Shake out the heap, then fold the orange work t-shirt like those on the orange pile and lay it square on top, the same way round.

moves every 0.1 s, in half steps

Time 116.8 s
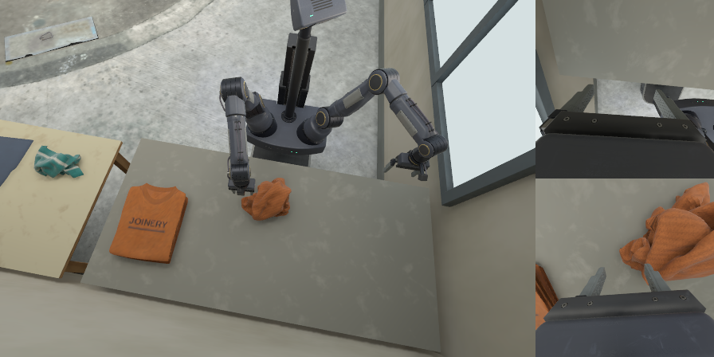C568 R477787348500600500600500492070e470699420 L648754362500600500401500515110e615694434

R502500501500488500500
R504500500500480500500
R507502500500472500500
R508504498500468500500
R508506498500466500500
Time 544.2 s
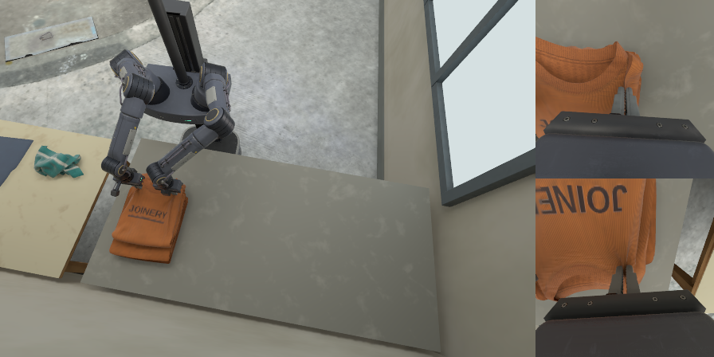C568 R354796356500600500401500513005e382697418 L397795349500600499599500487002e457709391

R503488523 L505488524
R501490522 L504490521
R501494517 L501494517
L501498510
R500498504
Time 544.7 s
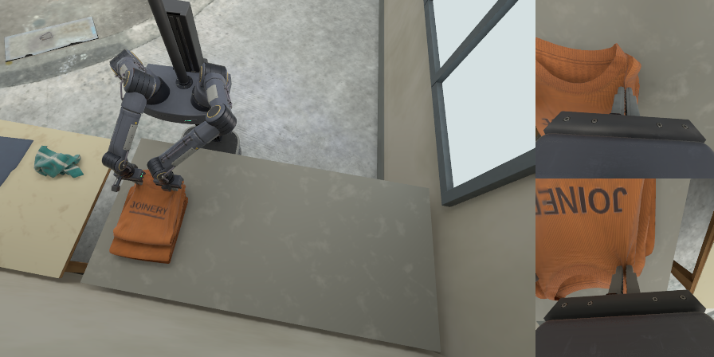C568 R354794360500600500401500513005e383694421 L397794353500600500599500487002e459706393

hold
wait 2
R498500503
R499500509 L500498507
R502500515 L501500514
R503502523501500498500 L504502521
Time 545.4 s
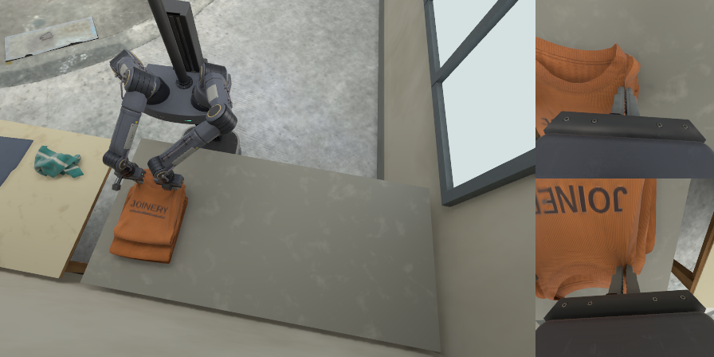C568 R355794362500600500401500513005e384694421 L398794355500600500599500487002e460706393

R504504525 L505504524
R502506524 L503504523
R502508520 L502508520
R500512519 L501512517
R500516516 L501516514
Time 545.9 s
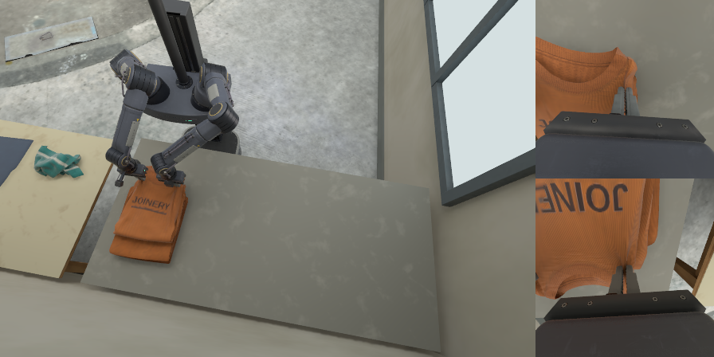C568 R355796367500600501401500513005e385692423 L399796359500600499599500487002e461705394

R501522514 L501520514
R500524512 L502522513
R499520509 L500520507e501518494
R499514506 L500516504
R498508503
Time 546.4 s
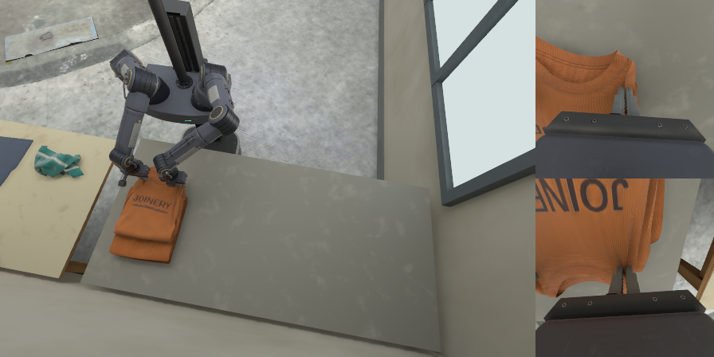C568 R356801368500600501401500513005e385694422 L399801361500600500599500487002e461707393

L501502503501500498500
hold
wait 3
R499500502500500500526 L499498502500500500530
hold
hold
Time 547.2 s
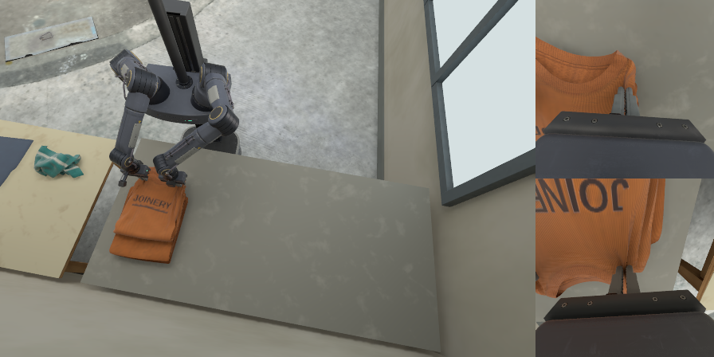C568 R356802368501600500401501513011e385694422 L399801361500600500599500487002e461708392

hold
hold
L499500502
hold
hold
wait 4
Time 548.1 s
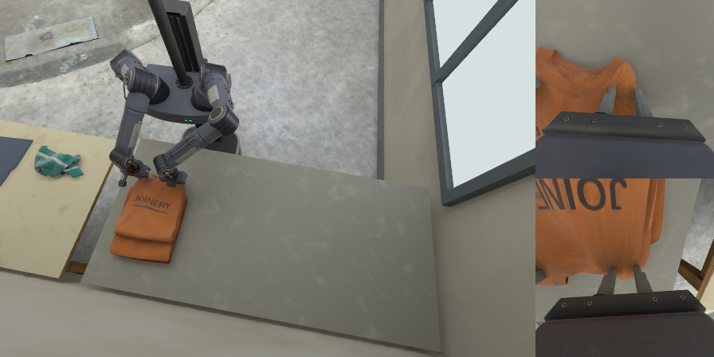C568 R356802368500600501401500513031e385694422 L399802361501600500599499487032e461708392

hold
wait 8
R499478502 L499476502
R497454501 L500454500
R497436498499500502500 L499436497499500502500
R493432491496500502503 L500432493497500501503
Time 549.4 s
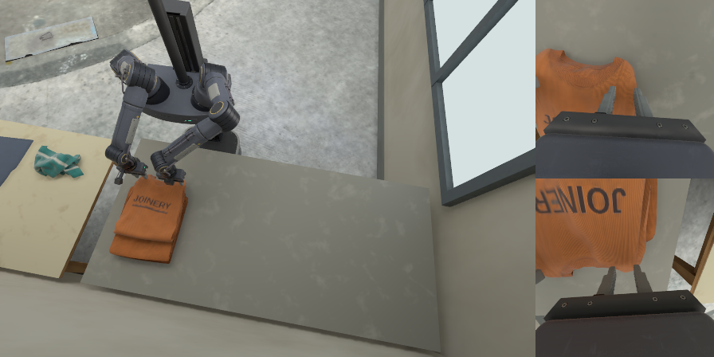C568 R355792368500600500401500513031e385690425 L399792360500600500599500487032e462703394

R489440475489500503500 L503440476489498503500
R483454458480500502500 L502454457481500505500
R478462436475500504500 L504462435475500504500
R475468417474500505500 L504468419472500504500e502498501
R471476408474500505500 L503476409474500505500e499510495
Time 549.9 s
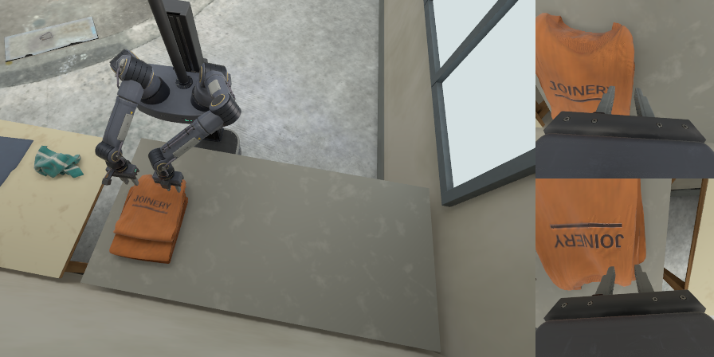C568 R351782352497598482401499513034e383687426 L400782345497598481599501487035e464698397

R470482405472500504500 L502480403474500505500e492514490
R472490409472500504500 L498488408472500504500e487516487
R477494414472500504500 L494494415472500504500e485518486
R480502421474500505500 L493502421475500504500e483524485
R480508421474500505500 L491508420475500504500
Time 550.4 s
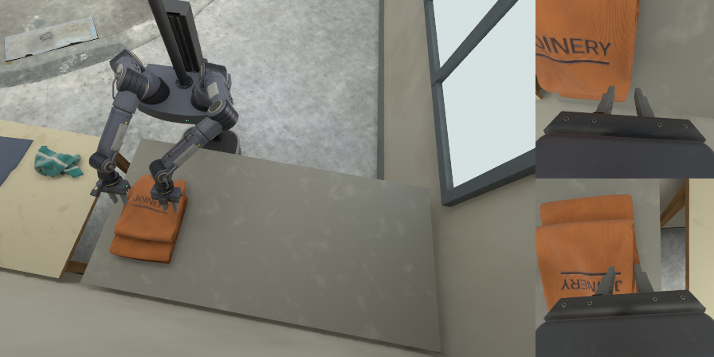C568 R345780329493591459401498513034e378692419 L400780322493591460599502487035e461702395

R481514422475500504500 L492512423474500505500
R481516422475498504500 L493516421472500504500
R481524422473500503500 L493524421472498504500
R483530423475500504500 L491530425475500504500
R487526439479500504500 L494526440479500504500e480546483
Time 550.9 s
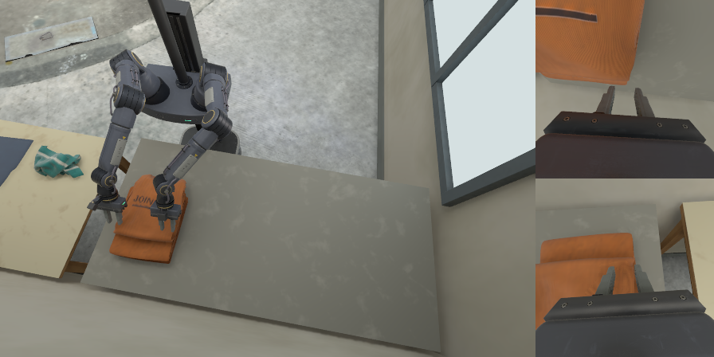C568 R340787308490580441401498513034e372703410 L398786301490580441599502487035e455710390

R492520458485500502500 L496520460485500502500
R495510481 L498510480
hold
R501498503
hold
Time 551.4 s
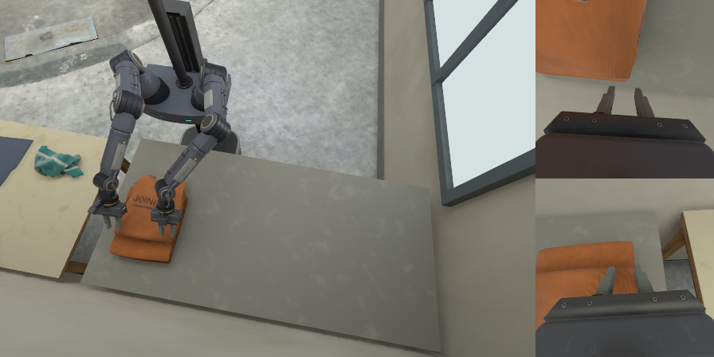C568 R339789304489577437401498514034e370708407 L398788297490577437599502487035e453715389

hold
hold
R492504498 L499504497
R485510494497498501500 L499510490
R481518489 L498520485497500501500
R479522488497500501500 L496524484
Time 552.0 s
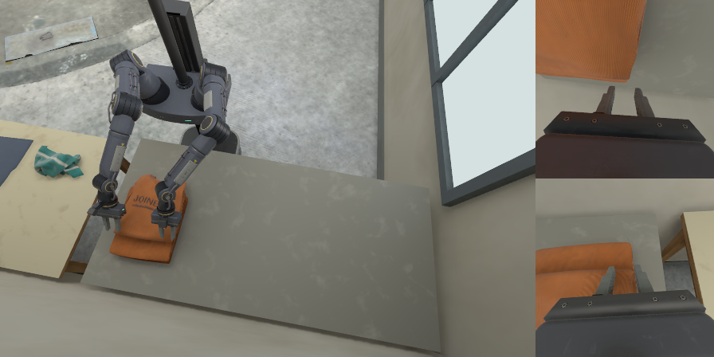C568 R337791303490576436401497513034e368710406 L397791295489576436599502487035e452717388

R483526493497500501500 L497528489497500501500
R489528498 L499528495
R497530501 L498530499
R499530502 L499532502
R499526502 L500528504
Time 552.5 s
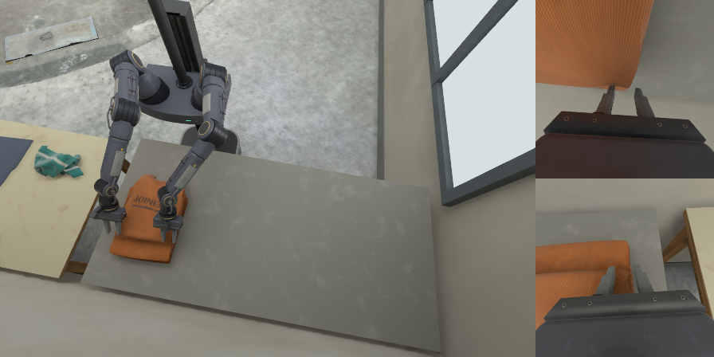C568 R335799301489575435401497513034e365715403 L397799293489576435599503487035e449723387

R501520503 L500518504
R501510503 L501510503
R498504503
hold
hold
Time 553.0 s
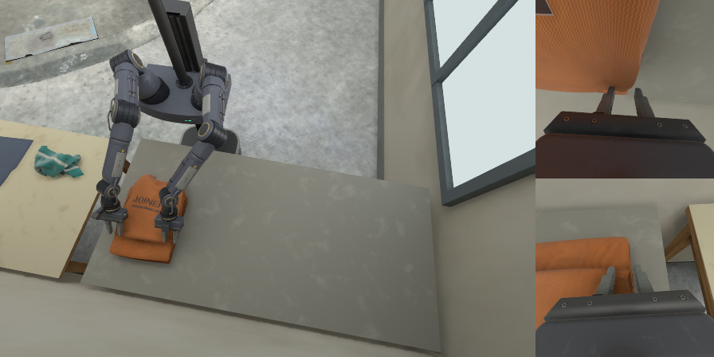C568 R335801301490575435401498513034e364717403 L397801293489575435599503486035e449724387

hold
hold
L501500503
hold
R498502503500500500494 L501500503499500497493
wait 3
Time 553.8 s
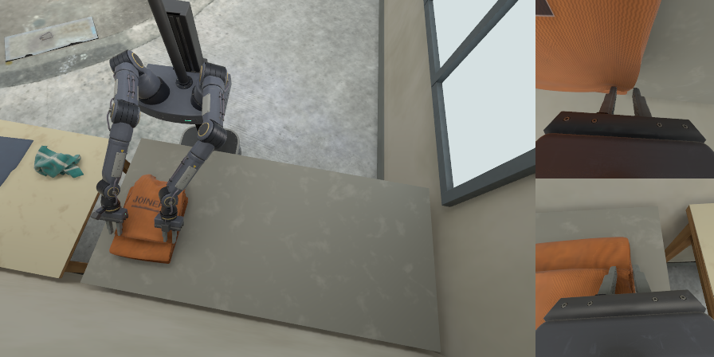C568 R335801301490575435401498513029e364716403 L397801293489575435599502486028e448724387

hold
L501500503500500500500
R496500502502500501494 L501500503500500500495
hold
R498500503500500500494 L501498503500500500490
R498502503 L501498503500500500490
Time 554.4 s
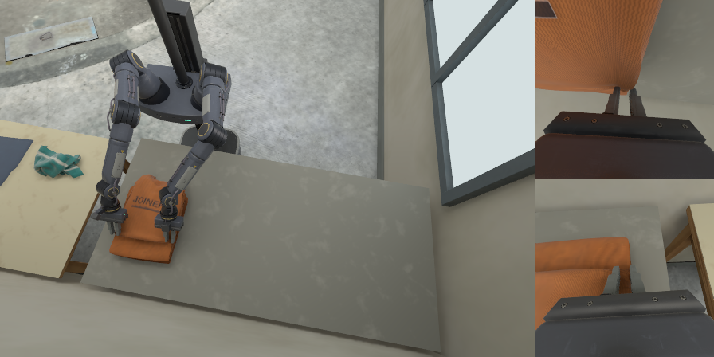C568 R335801301490575435401498513017e364717403 L397801293489575435599503486014e449724387

L502500501500500500503
R498500503 L502500501
R498500503501500503491 L501498503501500498493
R498500503501500503491 L500498504501500498492
R499500502500500500495 L499500502500500500492
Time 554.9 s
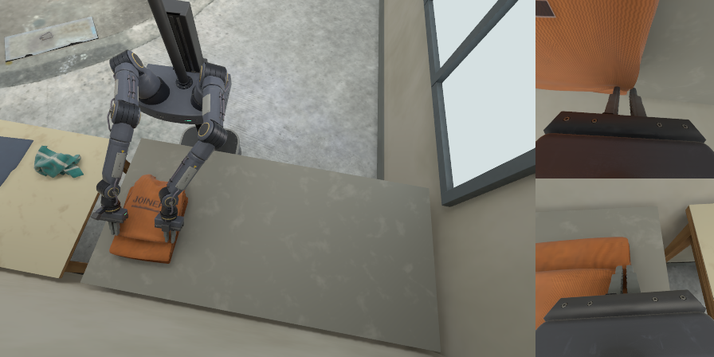C568 R335801301489575435401497513006e364717403 L397801293489576435599502486017e449724387

L499500502500500500492
L501500503500498500494
hold
L501500503498500499500
R499502502
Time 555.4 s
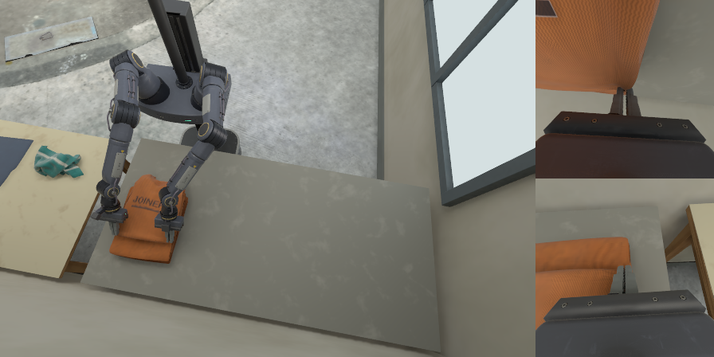C568 R335801301490575435401498513002e364717403 L397801293489575435599503487004e449724387

L499500502500500500495
R498500503
hold
hold
R499502502
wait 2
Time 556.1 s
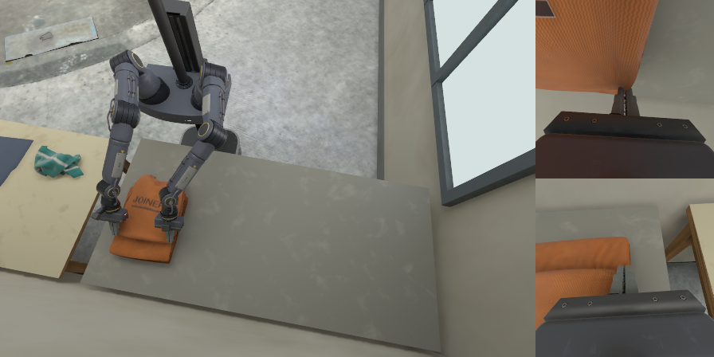C568 R335802301490575435401498513002e364717403 L397801293489575435599503487002e449724387

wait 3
R499494502 L499492502
R497486501497500501500 L498484499498500499500
R497478498496502502500 L498478496496500500500
R497476498495502501500 L499478495493500500500
R499482495493500500500 L498484492493502500500
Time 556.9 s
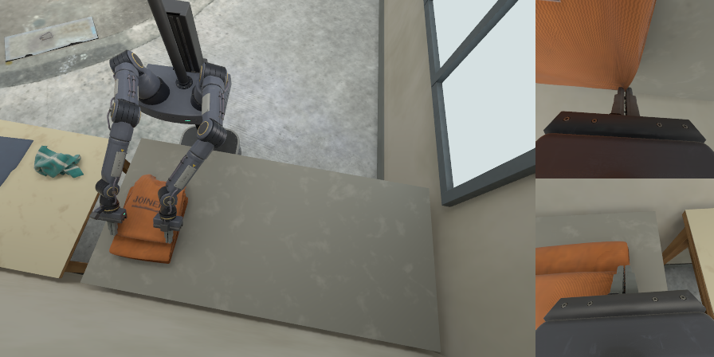C568 R335798300489574433401497514002e365715403 L397798292489574433599502487002e448722387

R498488492491500499500 L497490489492502502500
R495494485490500501500 L496492484490500501500
R495494481489500503500 L497494482489500503500
R494494475489500503500 L495494476489500503500
R496494472490500501500 L496496475490500501500
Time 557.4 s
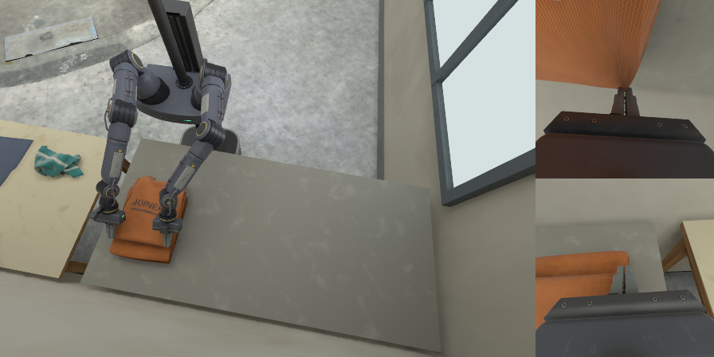C568 R334796295488568427401497514002e362716402 L396796287488568428599503486002e447723387

R495498476493500500500 L496494479490498501500
R496498484493500500500 L498496485
R500496493 L500498493497500501500
L500498500
hold
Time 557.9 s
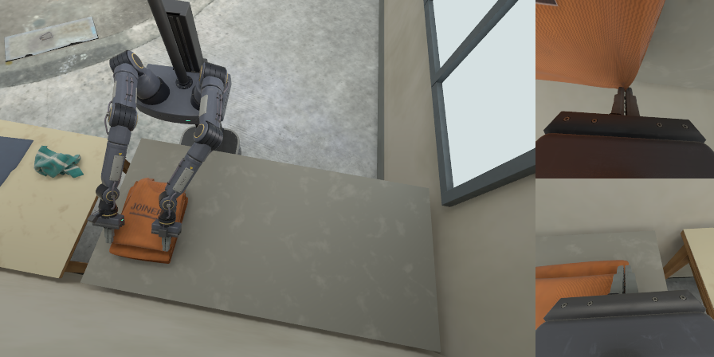C568 R333796291488564424401497514002e361720401 L396796283487565425599503486002e444725386

hold
hold
hold
R498498503
R497498505
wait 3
R499498495497500501500 L500496496497500501500
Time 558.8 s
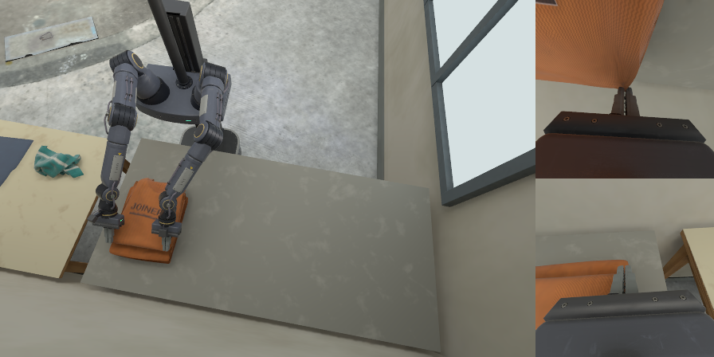C568 R333796291488564425401497514002e360719401 L396796283487565425599503486002e444725386

R496498486 L500496488495500501500
R494498478495500501500 L497498482493500500500
R496496475492500502500 L494500478492500502500
R495498476490500501500 L494500478490498501500
R497498477490500501500 L496498479490498501500
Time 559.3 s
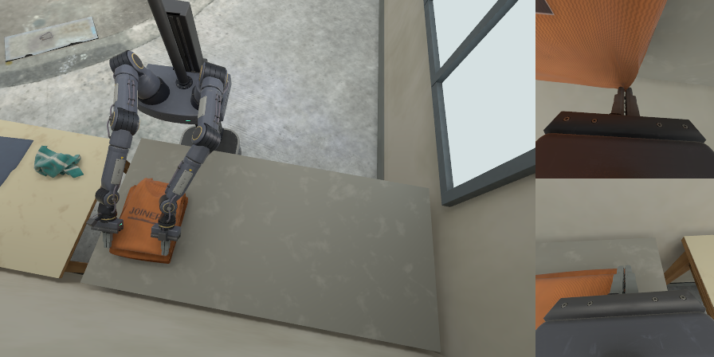C568 R333796285487560421401497514002e359727400 L395796278487560421599503486002e441729386

R495500481490500501500 L496500484490500501500
R499500483490500501500 L499500486492500502500
R496502486492500502500 L498504487492500502500
R497504489493500500500 L498504487493500500500
R497512493496500500500 L498514492495500501500
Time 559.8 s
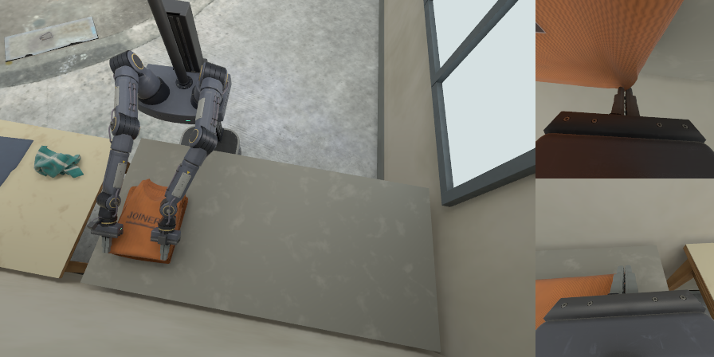C568 R332797280486554417401497514002e357734399 L394797273487554417599503486002e437734386

R496518495497500501500 L499516495
R498520499497500501500 L500518500497500501500
R501512503 L500512500
R500506504
hold
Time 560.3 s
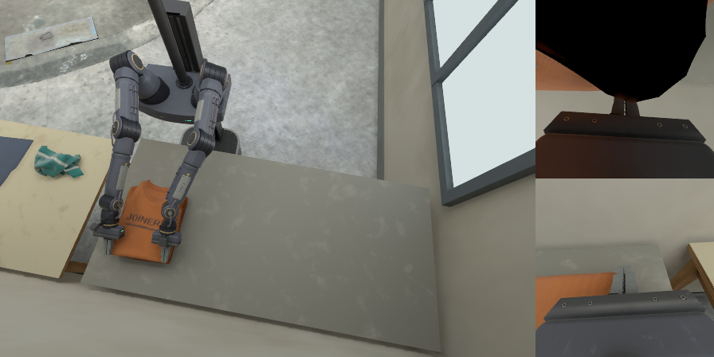C568 R332801279486553416401497515002e356740399 L394800272486552416599503486002e435739386

hold
hold
R497500505502500501520 L501502505500500500520
R496498507 L504500505
R493496508 L507500504503500499500
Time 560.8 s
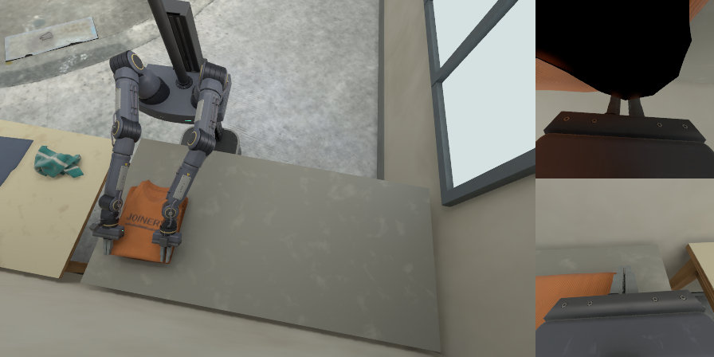C568 R331801279486553416401496515009e356740399 L395801272486553416599503486019e435739386

R490494508501498498500 L507496504
R490494508 L507494504
R489494507500500500500 L509496505
R490496508 L511496504
R489494507 L512496503e509506501
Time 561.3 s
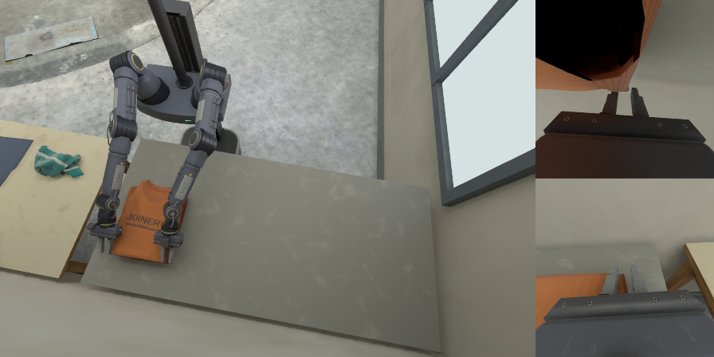C568 R329800279486553417401497514022e354737399 L397800271486553417599503485022e437738386

R489494507 L511496502e511512502
R489496507 L510498503e505510499
R491498507 L509496505
R494496506
L502496504
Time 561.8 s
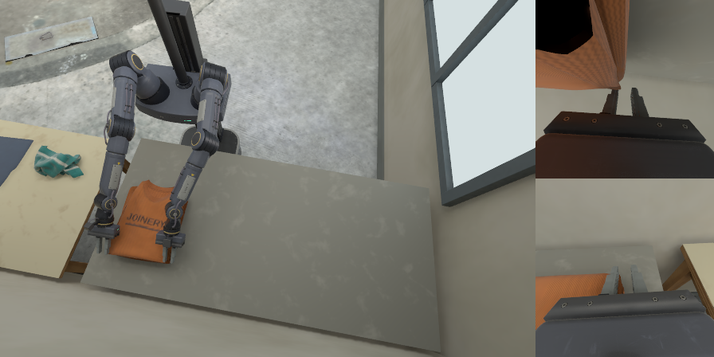C568 R327800280486553417401497514022e352735398 L399800271486553417599503485022e439738386

hold
hold
hold
hold
L500498507
R500496507
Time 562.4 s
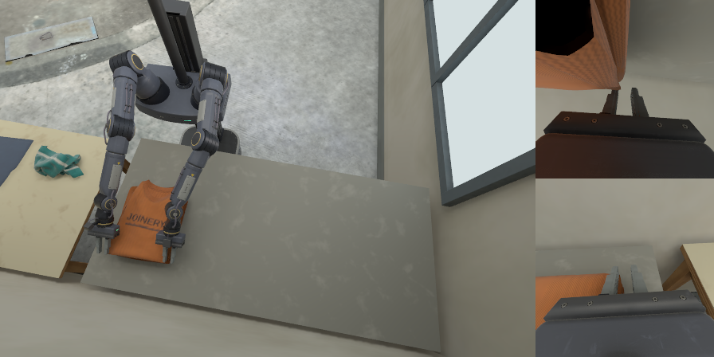C568 R327800280486553417401497514022e352735398 L399800271486553417599503485022e439738386

L500496507
hold
hold
hold
R496476507 L503478507
R494454510501500498540 L507454509500498500540
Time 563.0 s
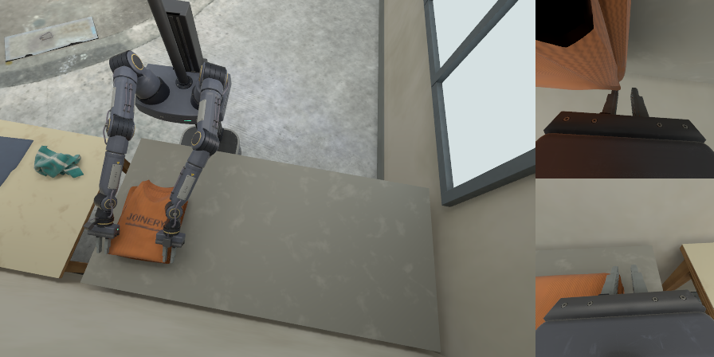C568 R327799280486554417401497514022e352733398 L399799272486554417599503485022e440737386

R493430517504500498540 L512428514503498499540
R496424526507500500540 L511422521508500498540
R499420537514500499540 L513420533515500498540
R504428551523500497540 L511428548521500496540e541440510
R505432566526500495538 L509432563525500496538
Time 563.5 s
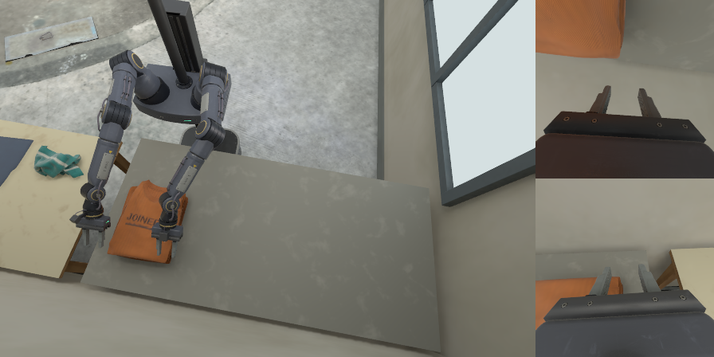C568 R326780287487562422401497514056e357714402 L402780277488561422599502487056e448719387

R508434577526500495500 L509434575528500496500
R507438583526500495500 L509438580528500496500
R508440584528502496500 L510440581528500496500
R509444582530502497500 L510444581529502494500
R511448579533500496500 L510448578531502495500
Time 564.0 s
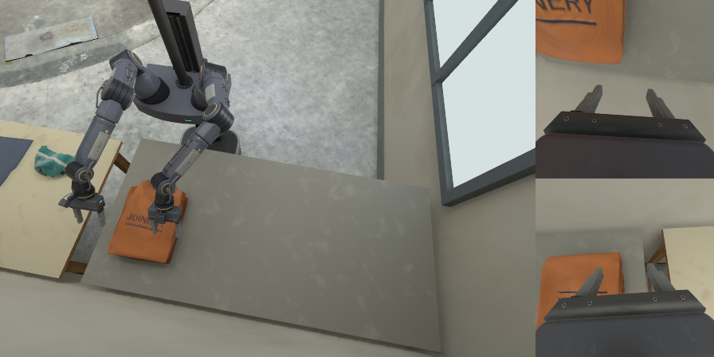C568 R329765307490579439401498514080e366695411 L404765297491579439599502487080e457703393

R511448576534500494500 L511450576534500494500
R511450576536500494500 L511452576536498494500e505478512
R512454577536500494500 L511452576536500494500
R512458574534500494500 L512458574535500495500
R511466560528500496500 L508466561528500496500
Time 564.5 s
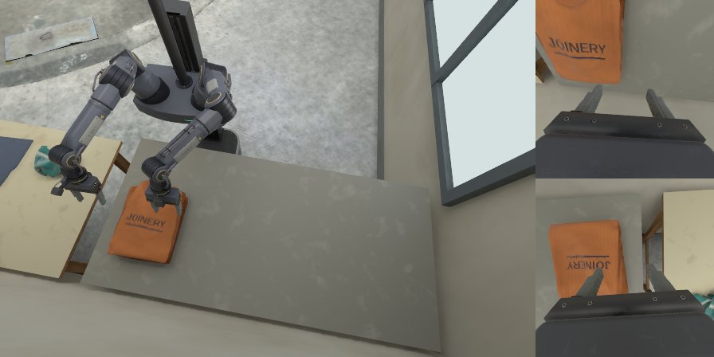C568 R332753326495594465401499513080e367686417 L407753316495594465599501487080e460694398

R507476544520500498500 L507478544520498498500
R503490523511500497500 L503488523511498497500
R501496510505500499500
hold
hold
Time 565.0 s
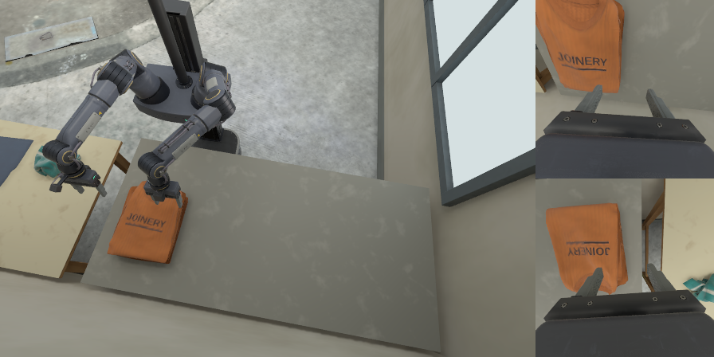C568 R333750331496597475401499513080e367685418 L408750321497597474599500488080e459693398

hold
hold
R499500502 L499500502
R498500499 L500500500
hold
hold
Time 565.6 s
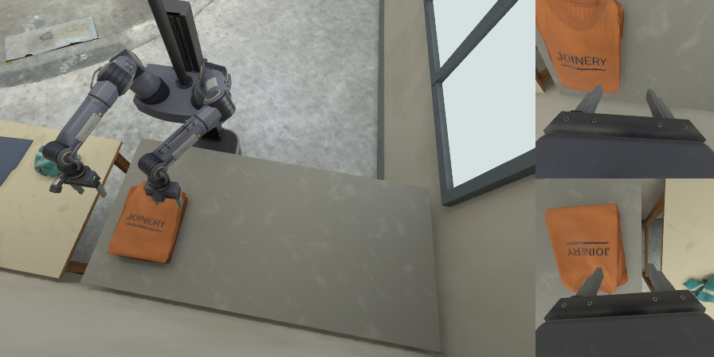C568 R333750331496597475401499513080e366685418 L408750321497597474599500488080e459693398

R501498503
hold
R501498514500504500510 L504498514502498501510
R498496534504510498500 L508496533504492500500
R499492560507518497500 L516492559509484501500
R498488585510526494500 L522488580512478503500
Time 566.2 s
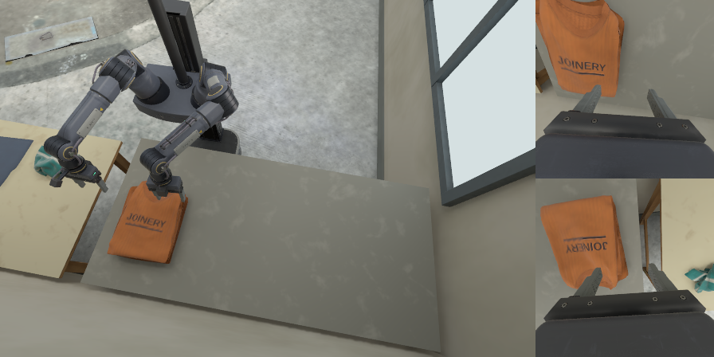C568 R333749339495597478402500522089e369683421 L410749329498598478600501496089e462690401

R499488599513530494500 L527488592515474502500e540468538
R498488601515530495500 L525488596515474502500e538468539
R499490599515530495500 L524488593515474502500e534468541
R499490599513532494500 L527488595516474500500e532464544
R500490602513532494500 L526488597516474500500e530466548
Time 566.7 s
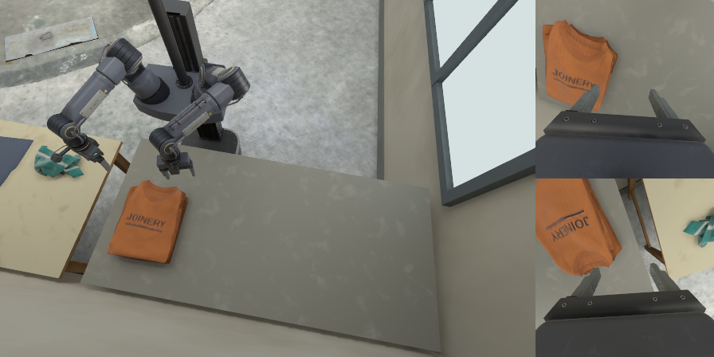C568 R332747364497599490412502548090e376674433 L417747353500600490598502519090e472680413

R499488599515530495500 L524488598515474502500
R498490590513526494500 L521490587513476501500
R500492567510520494500 L516490563512482500500
R499496541507514497500 L510494538509488501500
R499498518 L503496518
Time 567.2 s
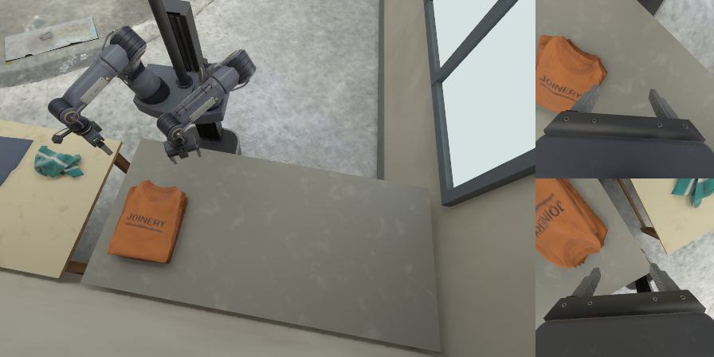C568 R332745381500600499423500563090e380670442 L422745369500600500593501535090e477673424

hold
hold
hold
hold
hold
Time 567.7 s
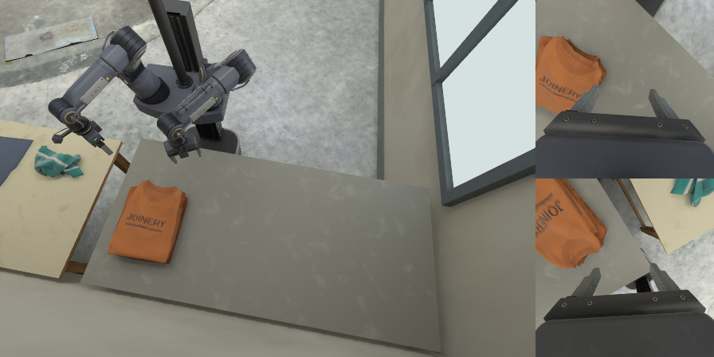C568 R332745381500600499423500563090e380670442 L422745369499600500594500535090e477673424

hold
hold
hold
hold
hold
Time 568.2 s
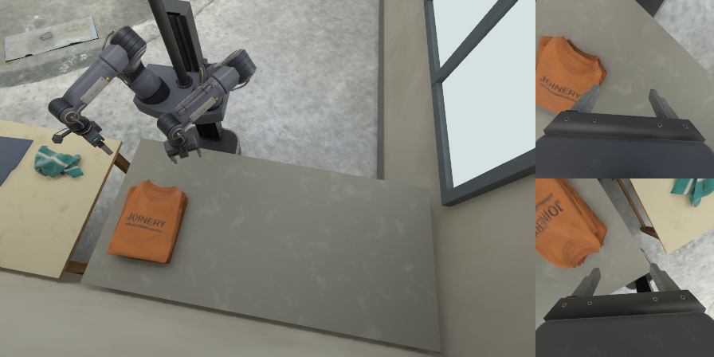C568 R332745381500600499423500563090e380670442 L422745369499600500594500535090e477673424

done
